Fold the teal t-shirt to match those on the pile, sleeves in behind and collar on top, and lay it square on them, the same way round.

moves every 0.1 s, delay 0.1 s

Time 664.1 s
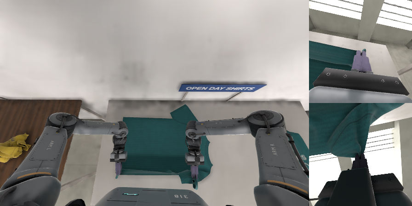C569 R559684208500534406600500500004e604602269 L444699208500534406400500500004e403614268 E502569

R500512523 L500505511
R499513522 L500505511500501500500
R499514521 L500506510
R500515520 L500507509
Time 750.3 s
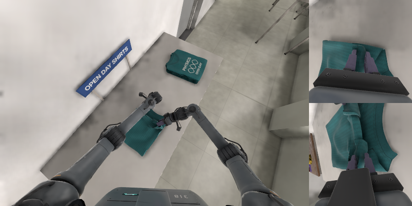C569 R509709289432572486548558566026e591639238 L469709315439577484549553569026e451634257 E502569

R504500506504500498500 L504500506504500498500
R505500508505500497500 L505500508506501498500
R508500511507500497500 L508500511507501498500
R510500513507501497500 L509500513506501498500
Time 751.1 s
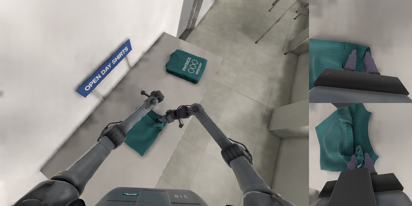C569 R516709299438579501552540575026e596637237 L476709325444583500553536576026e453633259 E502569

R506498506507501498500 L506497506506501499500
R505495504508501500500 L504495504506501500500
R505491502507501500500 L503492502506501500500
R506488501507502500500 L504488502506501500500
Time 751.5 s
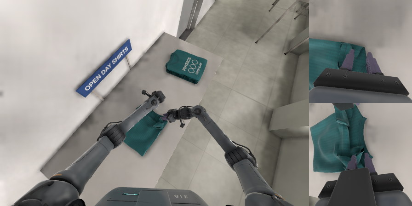C569 R519706301440579511554531578040e600637233 L478706327445583508555528579050e450633259 E502569

R506485500508502501500 L504486501505501501500
R505485498507501501500 L503486500505501501500
R503491499 L502491500
R500497500501500500500 L500497500
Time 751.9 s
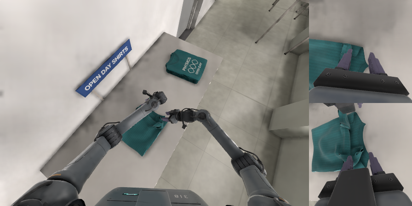C569 R521701301439577519555524580050e605636227 L480701327445582515556523580050e447634259 E502569

hold
hold
hold
hold
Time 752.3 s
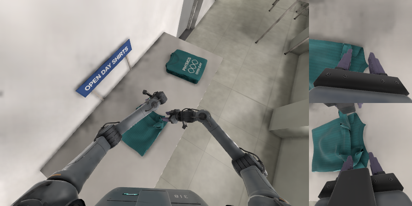C569 R521701301440577519555523580050e605636227 L480701327444582515556523580050e447634259 E502569

R497495498502500499497 L497494497503500500497
R494490495504500499497 L494490494505500499500
R491490492505500499500 L491490491505500499500
R489492491505500498500 L490491490505500500500
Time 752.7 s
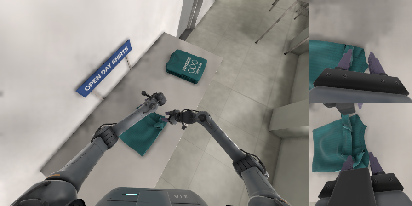C569 R518697299441577523556519581050e606636224 L478697325445581520556518581047e440636257 E502569

R489494490504500498500 L490493489505500500500
R488495489504500498500 L489496488505500499500
R486498487505500498500 L487498487505500499500
R484500486505500498500 L486500486506500500500
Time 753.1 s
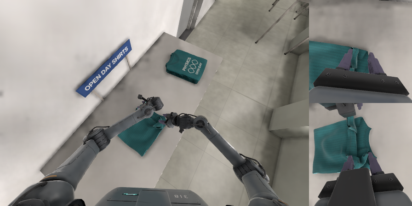C569 R513695294443577529556511582047e605638220 L473695319446580526556511582047e429637254 E502569

R483501485505500498500 L485501485506500500500
R482500484505500499500 L483501484506500500500
R480501482505500498500 L481501482506500500500
R479502480505500498500 L479501480505499500500
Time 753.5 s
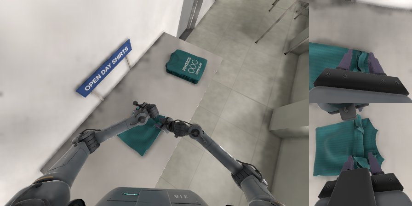C569 R506696288445576534556504583047e604639215 L466695313446578533556504582047e420637252 E502569

R477502478505500498500 L477502479505499500500e470491497
R476502477505500498500 L477503478506500499500
R474503476505500498500 L475503477506500499500
R472504475505500498500 L473504476505500500500
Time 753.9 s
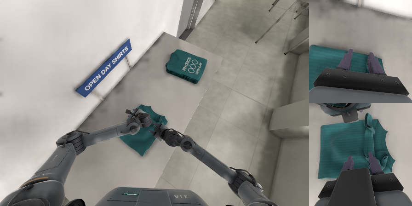C569 R495696278447575539556496583047e600642208 L456696303447575540556495583047e406632250 E502569

R471505473505500498500 L472506475505500500500
R470507472505501498500 L471507474506500500500
R468508471505501498500 L469508471506499500500
R469507472504500499500 L470508472505499500500
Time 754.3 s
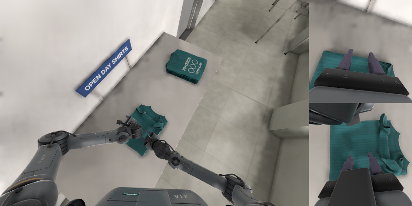C569 R480700263450574546556487582047e589647201 L442699290447570547556487582047e391622250 E502569

R482505483503500499500 L481505483
R496502495
L502500501500500500500
hold
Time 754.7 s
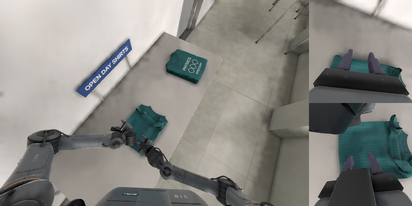C569 R476701259451573548556484582047e584648199 L437701285447569549556485582047e387619251 E502569

hold
hold
hold
B495500500
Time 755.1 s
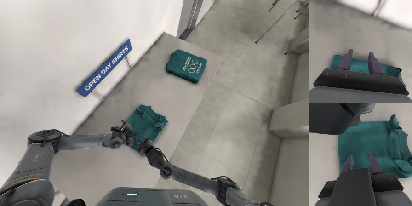C569 R475701259451573547556485582047e584648199 L437701285447569549556485582047e387619251 E502569

B483500500
B468499500
B458499500
B458499499
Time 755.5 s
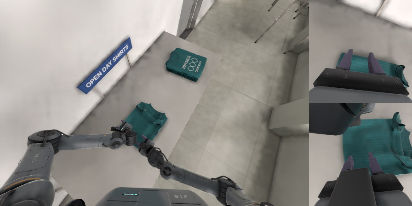C569 R475701259451573547556485582047e585648202 L437701286447569549556485582047e388619253 E502569

B468499499
R500499504 B485499500
hold
hold
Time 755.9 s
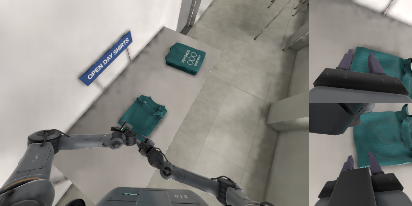C569 R475701258451573547556485582047e584648200 L437701285447569549556485582047e388619251 E502569

hold
hold
hold
hold
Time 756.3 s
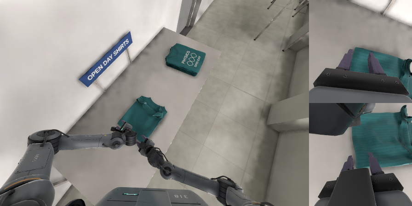C569 R475701259451573547556485582047e584648200 L437701285447569549556485582047e388619251 E502569

hold
hold
R500505499500500500505 L500505500500500500505
R499510499 L500510500
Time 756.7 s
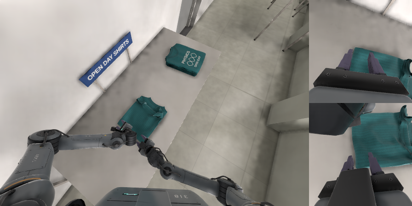C569 R475701259451573547556485582047e585648200 L437701285447569549556485582047e388619251 E502569

R499514499 L501515500
R499516499 L501517500
R499517499 L501517500
R499517498 L500517500
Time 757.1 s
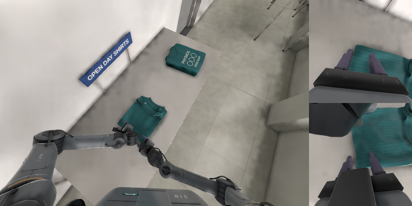C569 R475708258451573547556485582052e583648199 L437708285447569549556485582052e390621251 E502569

R499515498 L500515500
R499512499 L501512500
R500506500
L499501500
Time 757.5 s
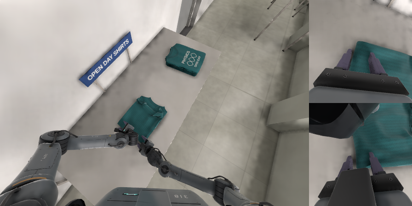C569 R475714258451573547556485582052e581649199 L437714285447569549556485582052e393624250 E502569

R500500500499500500500 L499500501
hold
hold
hold
hold
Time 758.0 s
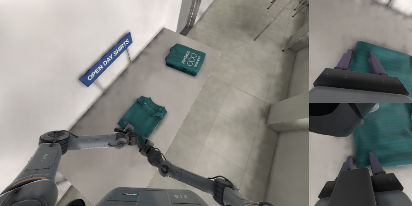C569 R475714258451573547556485582052e581649199 L437714286447569549556485582052e393624250 E502569

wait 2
R500501500 L500501500
R500503500 L500502500
R500503500 L500502499
R500503500 L500502499
R500503500 L500502500
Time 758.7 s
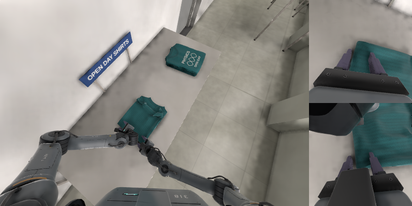C569 R475715258451573547556485582052e581649199 L437714285447569549556485582052e393624250 E502569

R500503500 L501502500
R500503500 L501502500
R500504499
L500501500
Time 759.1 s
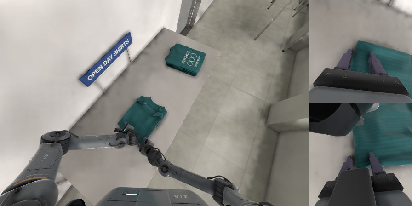C569 R475716258451573547556485582052e581649199 L437715286447569549556485582052e394624250 E502569

R500503499 L500502500
hold
R500503499500500499495 L500501500499500499495
R501503500
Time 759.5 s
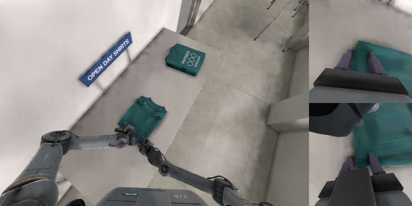C569 R475716258450573547556485582052e581649199 L437716286447569549556485582052e394625250 E502569

R501503501500500500490 L501501500500500500489
R502503502 L502501501
R502503502500500499484 L501501502500500500485
R502502502 L500501502
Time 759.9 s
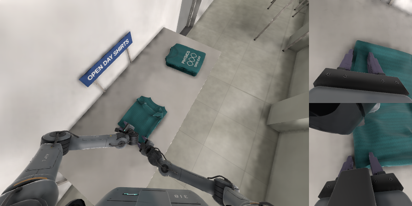C569 R475716258450573547556485582044e581649199 L438716286447570549556485582042e394625250 E502569

R501502499499500500492 L500501500499500501492
R501503500 L501502501
R502504500499500500496 L501502501500500500496
R502504501 L501502501
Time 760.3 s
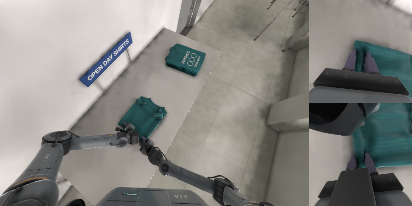C569 R475716259450573548556485581026e581649200 L438716287447569549556485582026e395625250 E502569

R502504500499500499492 L501502501500500500493
R503503501
R503504499499500499495 L500502500499500500494
R503504500 L501502501
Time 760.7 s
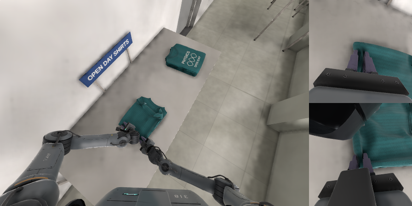C569 R476716260451573548556485581016e582649200 L439716288447569549556484582015e395625250 E502569

R503505500499500500494 L501503500499500500494
R504505500 L501502501
R504504500499500499494 L501502501499500500496
R504504501499500499494
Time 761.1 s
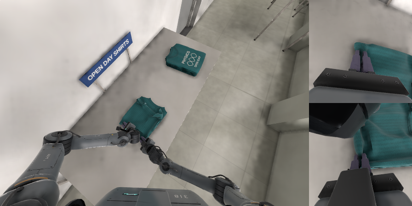C569 R476716261450572548556485581011e582649200 L439715288447569549556485582010e395626250 E502569

R504505502 L501502502
R505504502
L501502502
R504504501 L501502502
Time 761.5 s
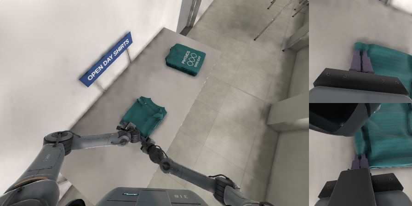C569 R477716261450572547556485582007e583649200 L440715289447570548556486582009e396626250 E502569

hold
L501501501
hold
hold
hold
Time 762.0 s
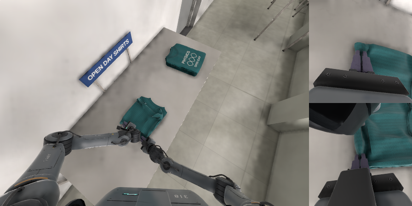C569 R477716262450572547556485582007e583649201 L440715289447570548556486582009e396626250 E502569

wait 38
R504494503497502500500 L501492503499503501500
R506485506496504502500 L502483506497505503500
R505479508495504504500 L503479509495505505500
R504478508495504505500 L504478508495505505500
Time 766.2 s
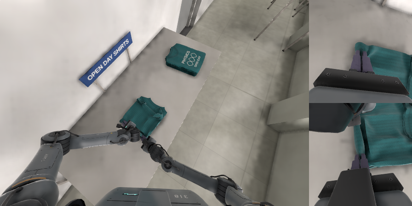C569 R478711263450573546559490580007e584648200 L441710291447570549560490579008e394625250 E502569

R505478509495504505500 L505478508496506504500
R506478510496504504500 L504479509496505504500
R506478511498502503500 L505479511498503503500
R507479511500500502500 L507479511500502502500
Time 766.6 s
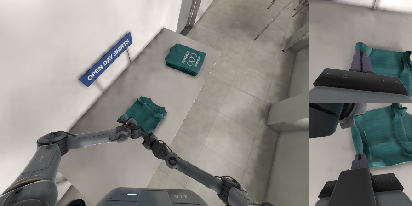C569 R481701268448573544564499577007e587647200 L443701295446570548566499575008e393624249 E502569

R509479513501499502500 L508479513501502502500
R510479514502499502500 L509479515502502501500
R510479516502499502500 L510479516502502501500
R510479516501499502500 L510479516
